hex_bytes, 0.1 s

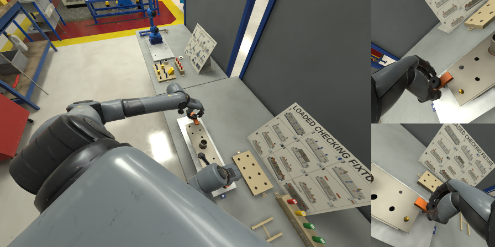R 176 635 138, -1 100 -1, 95 1 33, 24, tips 17 27 123, 25 66 124, 6 69 124, -14 42 57. L 54 637 476, -2 100 -1, -96 -2 -27, 40, tips 16 -19 123, 26 -75 124, 6 -76 125, -13 -40 67. Base. Camera 729, 0 84 55, 100 0 0

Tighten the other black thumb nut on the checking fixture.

800800800800800800E758008008008008008008008008008008008008047FB7FB80880060A95B800800800800800800800800800800800800800800800
